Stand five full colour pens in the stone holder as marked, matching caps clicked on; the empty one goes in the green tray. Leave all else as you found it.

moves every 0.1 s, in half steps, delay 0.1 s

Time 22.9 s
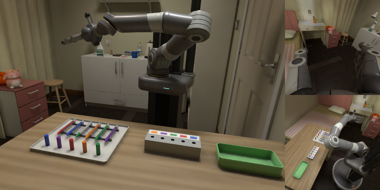C518 R412514529428529563563491577152t500408676i530590678m500590678r470590678e556495455

hold
Ri500503499r500503499
Ri500513494r500513494
Ri500520490r500520490
Ri500527483r500527483
Ri500521485r500521485
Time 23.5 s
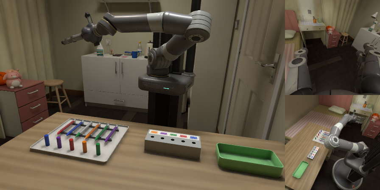C518 R412514529428529563563491577152t500407676i530610668m500590678r470610668e556495455

Ri500514489r500514489
Ri500507494r500507494
hold
Rt500501500m500499500
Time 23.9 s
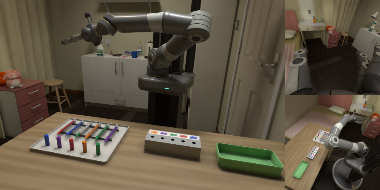C518 R412514529428529563563491577152t500407676i530624657m500590678r470624657e556495455

R502502496502498499500t500509500m500491500
R504504489502494496500t500512500m500488500
R509510478504490495500t500511499m500489499
R513516468507484492500t500509499m500490499
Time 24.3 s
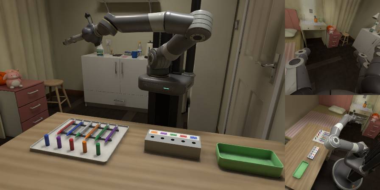C518 R413515526426530560560488579136t500419676i530624657m500578678r470624657e559494457

R516520455509478488500t500507500m500489500
R522524446509474486500t500507500m500488500
R524526442510470483500t500507500m500488500
R523526438511470482500t500507500m500488500
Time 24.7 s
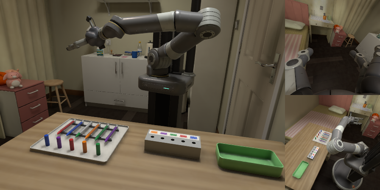C518 R416519516420533549544478587116t500426676i530624657m500566678r470624657e567491463

R523528440511472482500t500508500m500488500
R522528439510470480500t500508499m500488500
R523526438512470479500t500509500m500488500
R522526439510472480500t500509500m500488500
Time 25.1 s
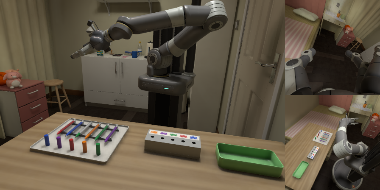C518 R422526500415543532516463592090t500436676i530624657m500549678r470624657e578480479

R520526437509472478500t500510500m500488500e499442566
R522526439509472478500t500510500m500488500e489436568
R520526440509472478500t500510500m500488500e481440564
R520526437508472477500t500510500m500488500e470442560
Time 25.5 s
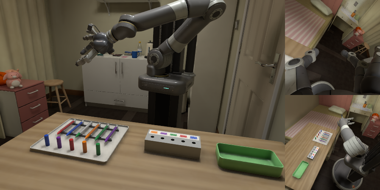C518 R426532487417553519493457590068t500445676i530624657m500537678r470624657e578471489

R520526440508472477500t500511500m500488500
R520524440506472475500t500512500m500488500
R520526440506474475500t500512500m500495500
R517524440506474475500t500512500m500495500
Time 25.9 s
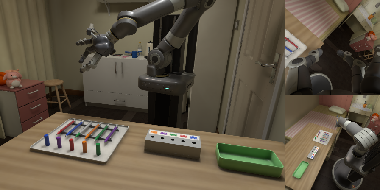C518 R431538473425566506467455583042t500457676i530624657m500522678r470624657e570459501

R518524441504472475500t500513500m500497500
R518526441504472475500t500513500
R518526441504472475500t500513500
R517526440504474475500t500504499i500499501m500493498r500499501e401464542
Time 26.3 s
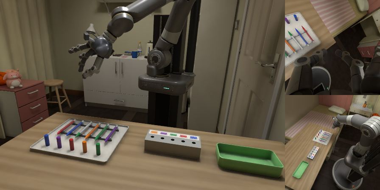C518 R435544459439579495443460571024t500472676i530625657m500519678r470624657e556449510

R516522451502478479500t500511495i500494505m500480492r500494505e408474534
R511516464500482483500t500504499i500500501m500496499r500500501
R510512470500486487500t500510497i500496503m500492496r500496503
R507510472499488488500t500499502i500503497m500512504r500503497
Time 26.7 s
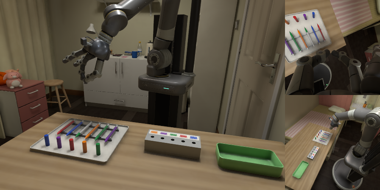C518 R439549448453588488426469560004t500481674i530622659m500508675r470622659e534443518

R507510472499486488500
R508510471500486487500m500510504
R510512470500486487500e490506473
R509514468500486487500e498508464
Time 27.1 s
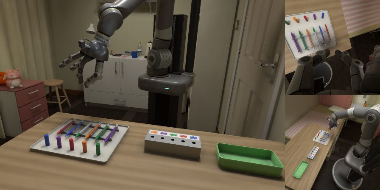C518 R441551443462591484419475552014t500480675i530624657m500518678r470624657e529443518

R510514470499484486500e496510461
R508514467500478480500e489512456
R510518460499474478500e485518444
R514528449497478480500
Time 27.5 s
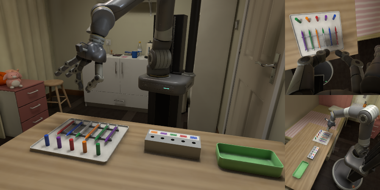C518 R443555434479596479408488537015t500480676i530624657m500518678r470624657e527446505

R518534444500482483500
R516532451499484486500
R512526463497488490500e477514470
R509516478498494494500e484508485
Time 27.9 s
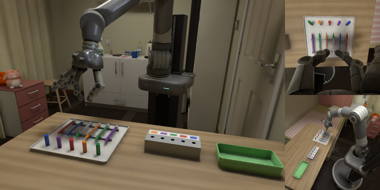C518 R447562423492597477403498526015t500480676i530624657m500518678r470624657e522451493

R503508488498496497500
R502504493499498498500
hold
hold
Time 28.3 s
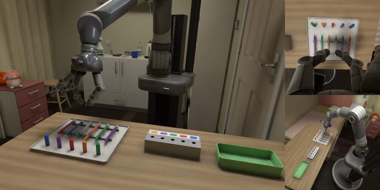C518 R448563421494597477403500524015t500480676i530624657m500518678r470624657e521452492

hold
R496504501504500499500
R490510500507500500500
R483520498513498498500
R477526500520498497500
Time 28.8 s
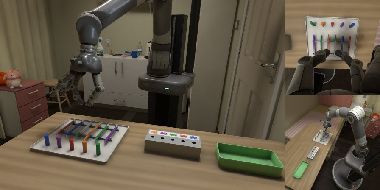C518 R446565421495598480403500524015t500480676i530624657m500518678r470624657e520454487

R470534497525500496500
R465540496529500496500
R462542496532500496500
R462542496530500497500
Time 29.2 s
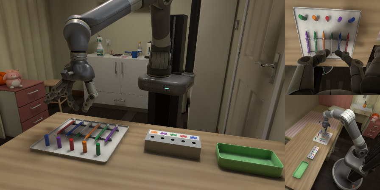C518 R441571421498600498403498523015t500480676i530624657m500518678r470624657e516463475

R470542497529498498500
R476544498528498497500
R483544498518500497500
R490542500507500500500
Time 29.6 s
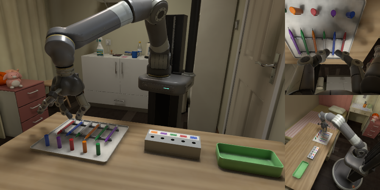C518 R434581421501598521403496522015t500480676i530624657m500518678r470624657e509479461

R496530501503500500500
R499520498
R500510500
hold
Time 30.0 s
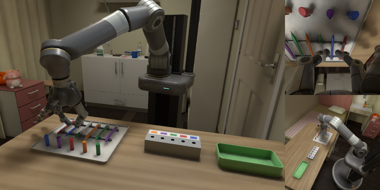C518 R432588421501597525403496522015t500480676i530624657m500518678r470624657e506485458

R500500500
hold
hold
hold
R500510503
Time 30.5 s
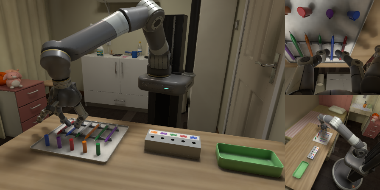C518 R432589421501597524403496522015t500480676i530624657m500518678r470624657e506485458

R498520504
R498524504
R498520501
R500514500
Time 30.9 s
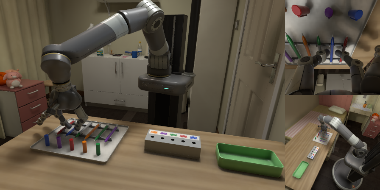C518 R432593422501597525403496522015t500480676i530624657m500518678r470624657e505487457

R500508500
hold
hold
Rm500503501
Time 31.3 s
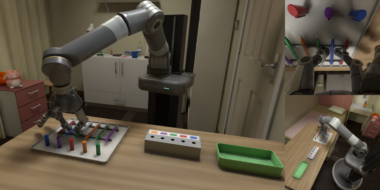C518 R432594421501597524403495522014t500480676i530624657m500516678r470624657e506487456

hold
Rt500503500m500498501
Rt500504500m500497500
Rt500504500m500496500
Rt500505500m500495500
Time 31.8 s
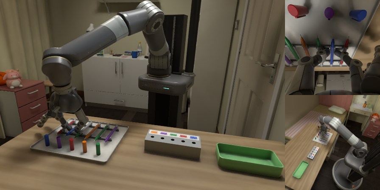C518 R432594421501597524403496522011t500481676i530624657m500515678r470624657e506487456

Rt500501500m500499500
Rt500505498i500498502m500493497r500498502
Rt500509496i500496504m500487494r500496504
Rt500512495i500493506m500484492r500493506
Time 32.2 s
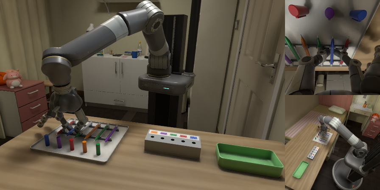C518 R432594421501597524403496522009t500481676i530624657m500513678r470624657e505487456

Ri500492506r500492506
Rt500512496i500492506m500484493r500492506
Ri500492506r500492506
Ri500492505r500492505
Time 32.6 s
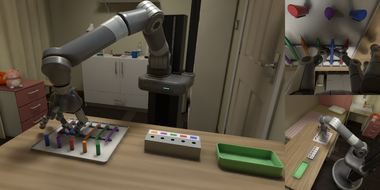C518 R432594421501597524403496522006t500482675i530616664m500512677r470616664e505487456

Ri500492505r500492505
R498500501i500492505r500492505
R498490501499500498500i500492505r500492505
R498476501496498498500t500509496i500492504m500486494r500492504
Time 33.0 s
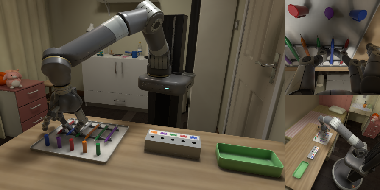C518 R432594421501597524403496522006t500483676i530606670m500512677r470606670e505487456

R500456503492498499500t500506498i500491504m500491497r500491504
R504438502488496497500t500504498i500494503m500493497r500494503
R514418499484494495500i500498501m500493497r500498501
R526412498481494492500t500505498m500492497
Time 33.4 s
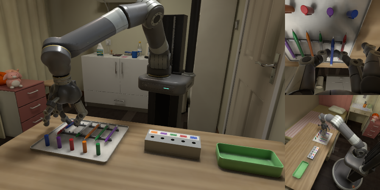C518 R433583421503599516402500520007t500483676i530596676m500513678r470596676e506476464

R541430494478494491500t500507498m500490496e520442550
R548456494477492490500t500508497i500499500m500488495r500499500
R552474493472492489500t500509496m500486494
R554484492469492488500t500510496i500499501m500485493r500499501
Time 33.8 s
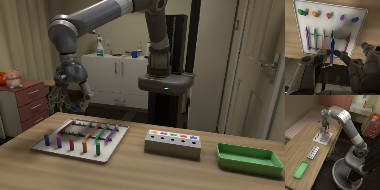C518 R442569420509600499401509513007t500483676i530595676m500513678r470595676e511463477

R568488491468492487500t500511496m500483493
R583492488466492488500
R590492487466492491500
R590492487466492491500t500510496
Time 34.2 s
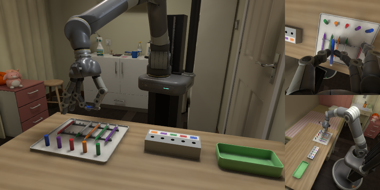C518 R459567417518595475402519503006t500483675i530595676m500513678r470595676e514453491

R591492484466492491500
R592492486467492492500
R595492486465492494500
R596492485465492494500
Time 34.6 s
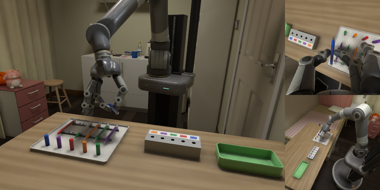C518 R479565412525584452403524491006t500483675i530595676m500513678r470595676e517447505

R597492482464490495500
R598494481464490495500
R600494483465492496500
R600492483464492499500
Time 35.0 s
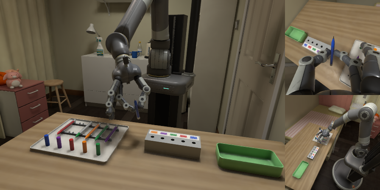C518 R499563408531570436405523479006t500483675i530595676m500513678r470595676e518445510

R600492483464490499500
R601494482464490499500
R600494480464490499500e522510463
R598494481466490501500
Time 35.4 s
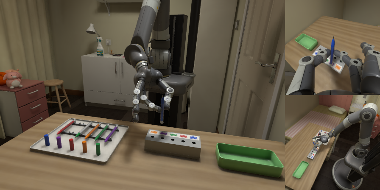C518 R521561404535552422407515468006t500483675i530595676m500513678r470595676e521445510

R587498480467490502500
R570504480468490501500
R549516476476490501500
R534524472483494500500
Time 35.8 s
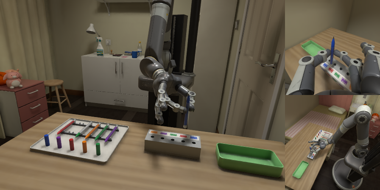C518 R541561399541531414410503457006t500483675i530595676m500513678r470595676e526450495

R522522479487496500500
R510516487492496499500
R502508493t500508497m500485494
R499502496497500500500t500507497m500487494
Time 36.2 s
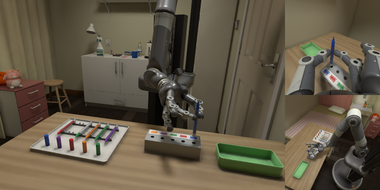C518 R545565395544525414411499454006t500483675i530595676m500513678r470595676e527455486

R502500499t500504499i500499500m500492497r500499500
Ri500501499r500501499
Ri500502499r500502499
Ri500503499r500503499
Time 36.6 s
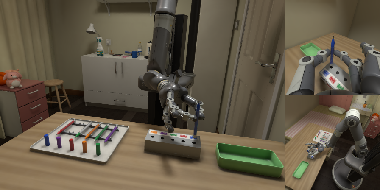C518 R546565395544524413411499454007t500482676i530595676m500513678r470595676e528456485

R500502500
R500510500501500502500
R499516498
R499518498503500500500
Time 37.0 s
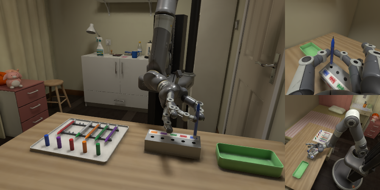C518 R546567395544524413411498454007t500482676i530597675m500513678r470597675e528457483

R500518500
R500514500500500500500
R500508500
hold
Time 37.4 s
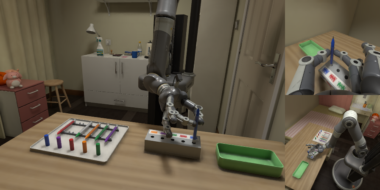C518 R545570394544525414411499454007t500482676i530597675m500513678r470597675e528459481

hold
hold
R500514500
R500528500
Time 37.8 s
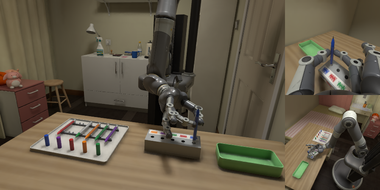C518 R545571395544525414411499454007t500482676i530597675m500513678r470597675e528459479

R500532500
R500528500
R500520500
R500514500
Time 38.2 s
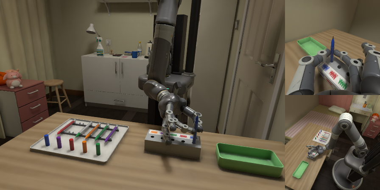C518 R546578394544525414411499454007t500482676i530597675m500513678r470597675e528464473

hold
hold
hold
R500502500t500503499m500496499
Rt500501500m500499500
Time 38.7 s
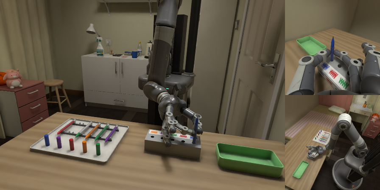C518 R546579394544525414411499454008t500482676i530597675m500513678r470597675e528465473

Rt500498500m500501500
R500500503t500497500m500503500
R498498504t500496500
R496496505
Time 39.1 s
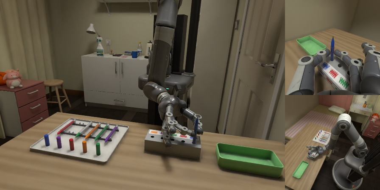C518 R546579395544525414411499454012t500480676i530597675m500516678r470597675e528465472

R494492509503500500500t500499500i500512493m500502500r500512493
R489486516506502501500i500517490r500517490
R476478525510504500500t500501500i500516490r500516490
R462472529514506499500i500515490r500515490
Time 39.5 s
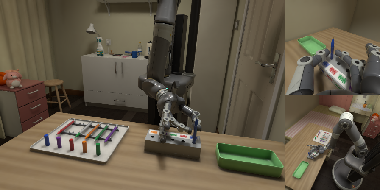C518 R543576398542529414410501456016t500478676i530612667m500518678r470612667e527460479

R442476509520508500500i500512491r500512491
R425488484526508501500
R415496464526508501500i500503497r500503497
R409498456524508502500i500502498r500502498
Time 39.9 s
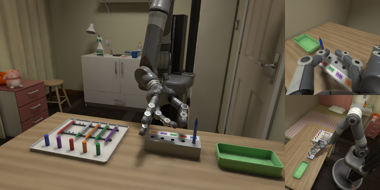C518 R527573397538543418408508462015t500479676i530623659m500518678r470623659e522453489

R408500454524508502500i500502498r500502498
R407500452524508502500i500504496r500504496
R408500454524508502500
R409500456525508504500
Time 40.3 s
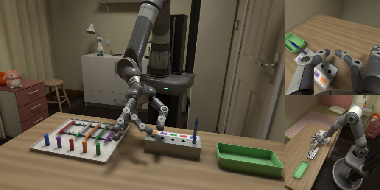C518 R506573387533557425406514469015t500479676i530622659m500518678r470622659e517455487

R406498458525510504500
R404498462527510502500e492522466
R404500472530510503500
R403502480531510504500
